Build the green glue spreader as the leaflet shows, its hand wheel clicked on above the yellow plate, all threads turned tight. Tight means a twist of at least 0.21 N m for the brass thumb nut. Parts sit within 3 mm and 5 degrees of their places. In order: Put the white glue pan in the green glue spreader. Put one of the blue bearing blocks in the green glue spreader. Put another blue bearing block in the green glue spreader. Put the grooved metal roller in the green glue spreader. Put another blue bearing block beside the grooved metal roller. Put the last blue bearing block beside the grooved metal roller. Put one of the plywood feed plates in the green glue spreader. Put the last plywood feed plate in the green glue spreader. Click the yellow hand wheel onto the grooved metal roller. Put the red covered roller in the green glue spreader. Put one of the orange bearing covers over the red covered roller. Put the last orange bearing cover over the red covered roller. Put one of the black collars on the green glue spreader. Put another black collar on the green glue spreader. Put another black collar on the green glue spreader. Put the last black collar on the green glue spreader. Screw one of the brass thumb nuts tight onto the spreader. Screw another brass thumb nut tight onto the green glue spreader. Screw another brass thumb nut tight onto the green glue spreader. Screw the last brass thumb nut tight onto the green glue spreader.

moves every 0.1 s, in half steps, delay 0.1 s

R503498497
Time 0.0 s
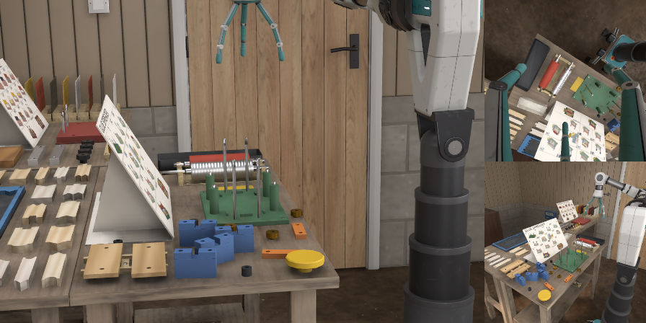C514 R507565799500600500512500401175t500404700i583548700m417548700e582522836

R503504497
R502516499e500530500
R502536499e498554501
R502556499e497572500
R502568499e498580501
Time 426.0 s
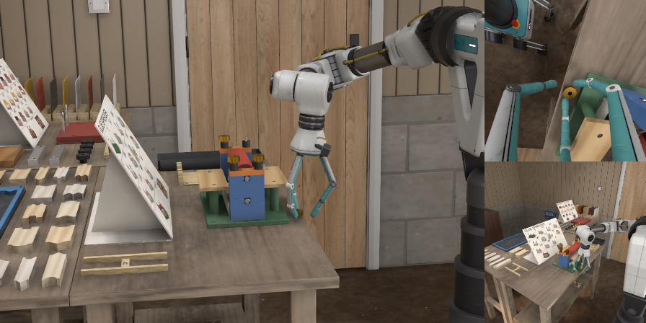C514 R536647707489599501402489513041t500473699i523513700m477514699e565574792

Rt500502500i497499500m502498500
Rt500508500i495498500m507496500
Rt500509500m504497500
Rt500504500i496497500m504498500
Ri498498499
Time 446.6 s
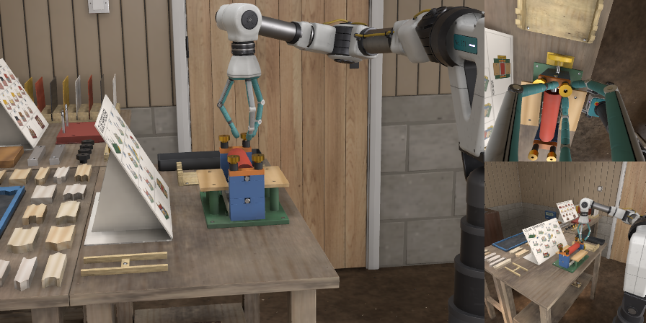C514 R504609756501600500600499499033t500477699i520511700m480512700e576557804

R503498497500332500500
R503496497500332500500
R502498499500332500500
R503496497500332500500
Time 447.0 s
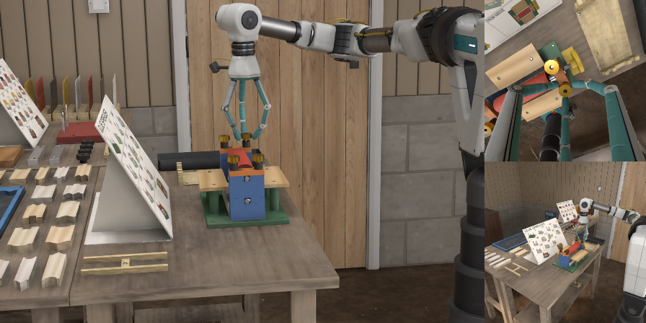C514 R504609756500600500564500577033t500477700i520511700m480512700e576557804

R502498499500334500500
R502496499500334500500
R502498499500334500500
R503496497500332500500
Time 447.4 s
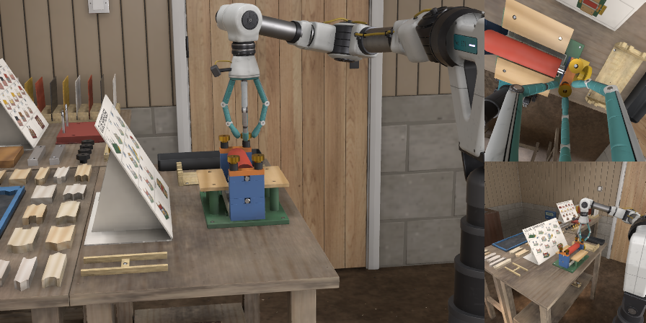C514 R504609756500600500480500598033t500477700i520511700m480512700e576556804

R503498497500332500500
R503496497500332500500e507492505
R502498499500334500500
R502496499500334500500
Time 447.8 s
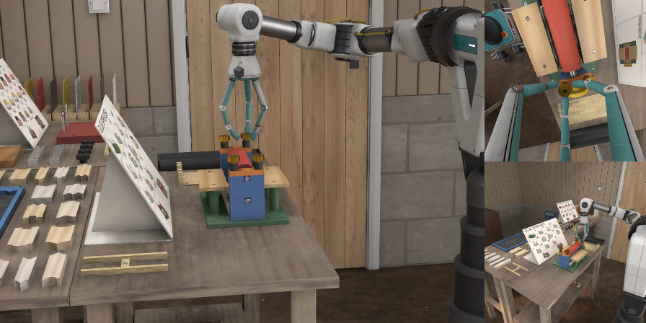C514 R504609756500600500411500546033t500477700i520511700m480512700e576556804

R503498497500340500500t500504500i497499500m502498500
R503496497500380500500t500506500i495498500m504497500
R503496497500426500500t500506500i495498500m504497500
Rt500501500i496497500m505498500
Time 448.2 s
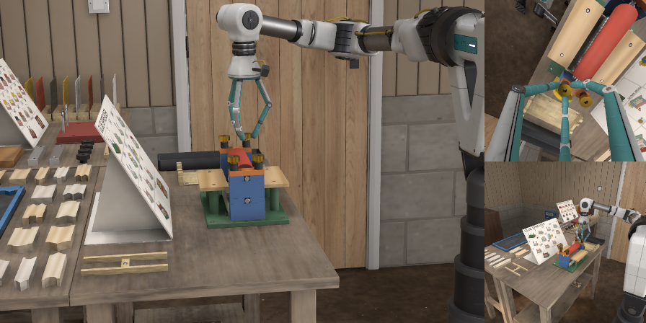C514 R504609755500600500403500477026t500481700i516510700m483509700e577555804

Rt500505498i496496498m504498498
R502498499t500509496i491493496m510495496
Rt500513495i487491494m513493494
Rm513493496
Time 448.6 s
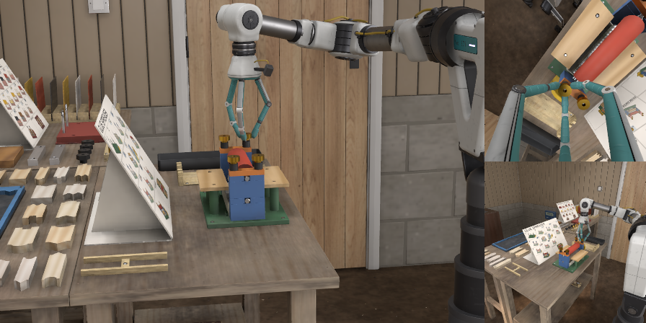C514 R504610756500600500404500472023t500482699i515510699m485509699e577555804

Rm512493496
R502496499500508500500t500508498i492493497m507496498
R502496499500550500500
R502496499500598500500
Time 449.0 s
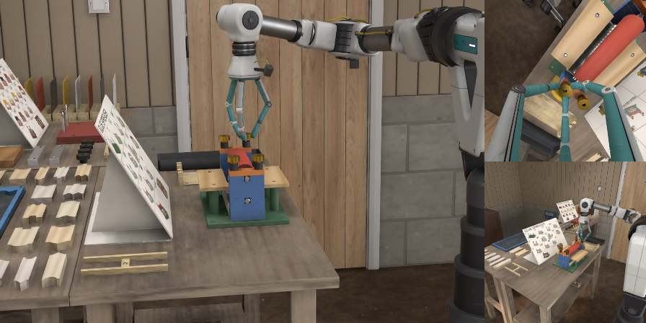C514 R504610756500600500403500477023t500482699i516509699m485509699e577555804

R502496499500636500500m507494498
R503496497500656500500
R503496497500664500500
R503496497500666500500
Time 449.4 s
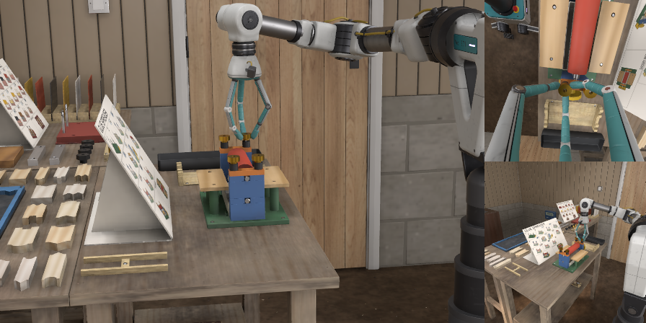C514 R504610756500600500414500551023t500482699i516509699m485509699e577556804

R503496497500668500500t500510497i489494496m507492496e500496500
R502496496500668500500t500511497i488493496m509491496
R502496496500668500500t500512496i486492495m510491495
R500496497500666500500i487492495
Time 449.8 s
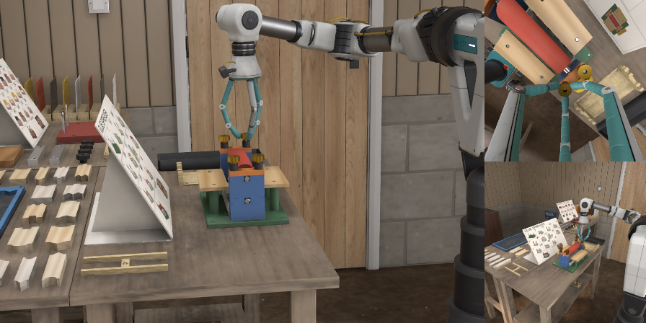C514 R504610756500600500486500599023t500482699i515509699m485509699e576556804

R502496499500666500500
R502496499500668500500t500511497i488491495m511490495
R503496497500668500500
R503496497500668500500
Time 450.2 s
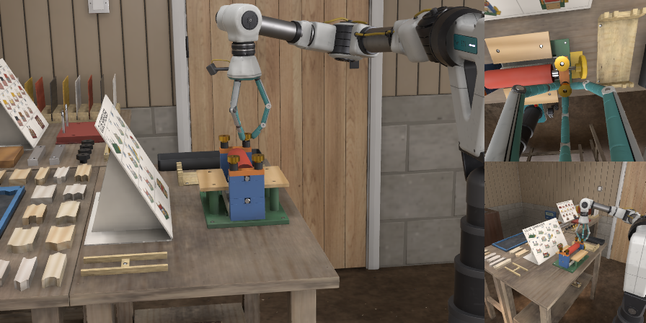C514 R504610756501600499568500574022t500483699i515510699m485509699e576556804

R500496497500668500500
R500494497500668500500
R500494497500668500500
R502494499500666500500
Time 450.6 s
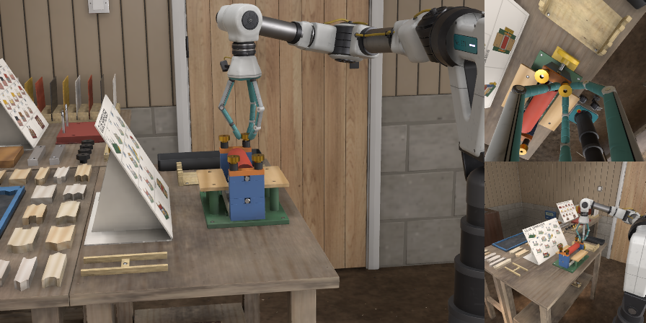C514 R504610756500600499600500493023t500483699i515510699m485509699e576557804

R502496499500666500500e500494500
R502494499502666499500
R502494499502668499500
R502494499500668500500
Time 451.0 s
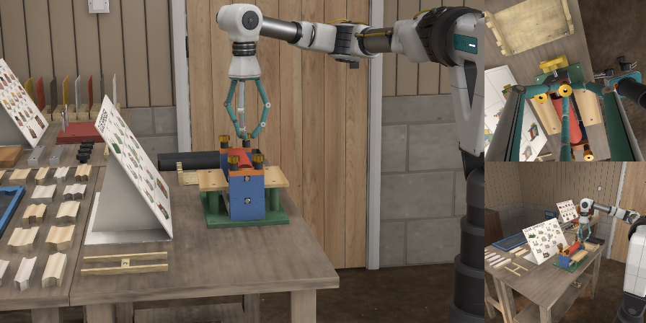C514 R504610756500600499558499419023t500483699i516510699m485509699e576557804

R502494499500668500500
R502494499500668500500
R502494499500668500500i486491495m510489496
R502494499500660500500t500508498i490493496m507492497
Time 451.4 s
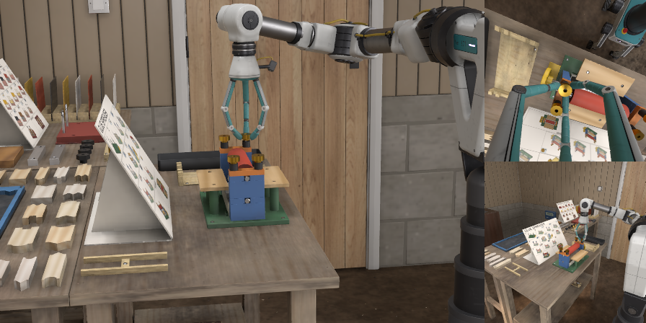C514 R504610756500600499473499404022t500482699i516509699m486509699e576557804

R502496499500620500500t500503499i496498499m502497499
R502496499500566500500t500500499i500501500m499500500
R502496499500484500500t500499500i501501500m498501500
R503498497500414500500t500499500i501501500m498501500
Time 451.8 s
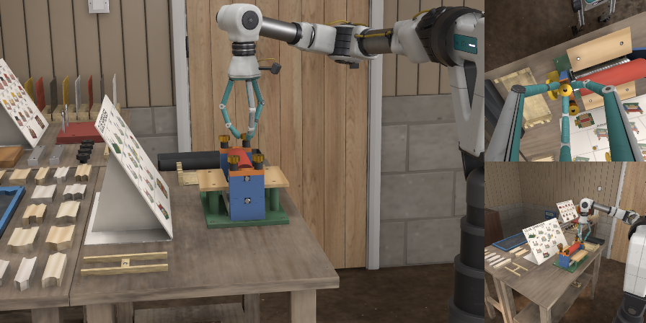C514 R504610756500600499432500427026t500481699i517510700m484510699e576558804

R503498497500366500500t500498500i502501500m498501500
R503498497501344502500t500498500
R502498499501336502500
R503498497501334502500t500499500m499501500
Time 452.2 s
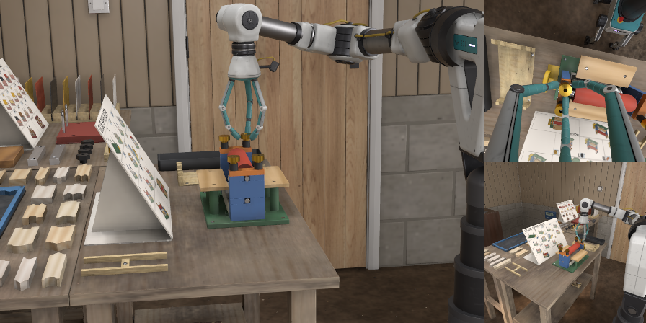C514 R504610756500600499500499400030t500478699i519511700m482511699e576558804

R503498497500332500500t500499500m498501500e503492503
R503498497500332500500t500499500i501500500
R502496499500332500500t500499500
R503496500501334502500
